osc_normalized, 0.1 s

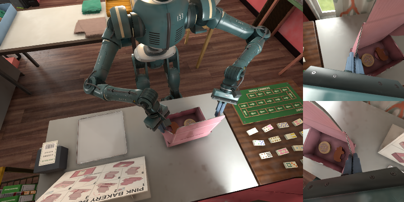R 537 -134 189, 35 22 -91, 58 -82 2, 2. L 529 159 175, 57 -35 -75, -55 -84 -2, 2. Base. Camera 729 -233 831, -48 12 -87, 26 97 -1

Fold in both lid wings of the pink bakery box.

[-0.024, 0.027, -0.004, 0.011, -0.018, -0.151, 1.00, -0.019, -0.033, -0.004, -0.006, -0.022, 0.154, 1.00, 0.000, 0.000, 0.000]
